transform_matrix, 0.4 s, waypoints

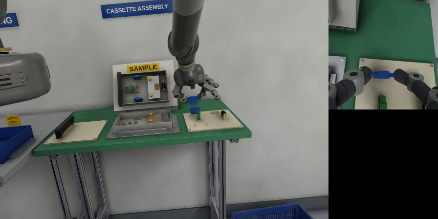R 721 93 82, 47 34 -82, 77 -62 18, 33, tips 0 -30 175, 30 108 170, 0 26 177, -30 95 176. Base. Camera 48 -560 338, 59 75 -31, 76 -64 -8
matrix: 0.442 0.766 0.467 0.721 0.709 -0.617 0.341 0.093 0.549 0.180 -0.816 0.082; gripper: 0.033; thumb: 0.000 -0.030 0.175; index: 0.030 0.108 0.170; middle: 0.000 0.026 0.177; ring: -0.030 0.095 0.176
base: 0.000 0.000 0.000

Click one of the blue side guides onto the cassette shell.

matrix: 0.444 0.768 0.462 0.601 0.709 -0.616 0.344 0.186 0.549 0.174 -0.818 0.081; gripper: 0.018; thumb: 0.000 0.002 0.162; middle: 0.000 -0.020 0.154
